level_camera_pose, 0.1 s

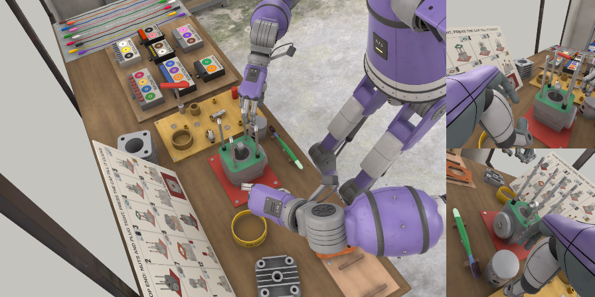R 7 806 724, -5 99 -11, -41 -12 -90, 67, tips 15 6 125, 24 88 125, 6 88 125, -10 40 66. L 20 736 418, 2 78 63, 97 15 -21, 16, tips 17 -25 107, 17 -69 107, 6 -44 74, -10 -41 66. Base. Camera 891, -9 80 59, 99 11 0
R502701431495599489459488410067t500500500i500500500m500500500r500500500 L505684354502578563597515479016t500500500i500500500m500500500r500500500 B500500500

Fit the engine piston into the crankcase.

R502702430492599488459486410067 Lm500500499r499500501
